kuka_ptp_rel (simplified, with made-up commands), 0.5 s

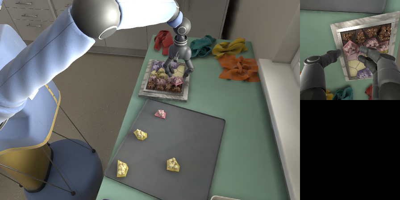R joints 128 2 -128 84 -57 41 19, 830 90 110, 0 0 -100, -88 48 0, 50, tips 0 -36 177, 15 36 178, -15 35 178. Torso joints 466. Base. Camera 634 -766 835, 3 69 -73, 100 -8 -3

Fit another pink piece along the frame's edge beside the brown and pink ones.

PTP_REL {A1 -0.59, A2 0.06, A3 0.13, A4 -0.18, A5 -0.08, A6 -0.33, A7 -0.39}
GRIP(49.8)
